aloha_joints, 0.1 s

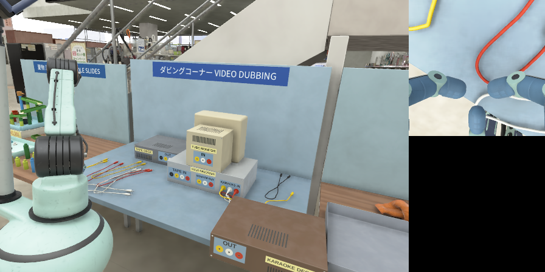R joints -53 44 102 -10 31 142, 286 406 35, 0 -1 -100, 16 -99 1, 25, tips 0 -21 132, 18 10 133, -18 11 132. Torso joints 295. Base. Camera -439 -662 622, 86 41 -29, 44 -90 4
[-0.921, 0.764, 1.778, -0.182, 0.546, 2.483, 0.18, 0.000, -0.021, 0.132, 0.018, 0.010, 0.133, -0.018, 0.011, 0.132, 0.295, 0.000, 0.000, 0.000]

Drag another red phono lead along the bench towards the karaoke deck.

[-0.921, 0.767, 1.779, -0.183, 0.540, 2.484, 0.18, 0.000, -0.021, 0.133, 0.018, 0.010, 0.132, -0.018, 0.010, 0.132, 0.295, 0.000, 0.000, 0.000]
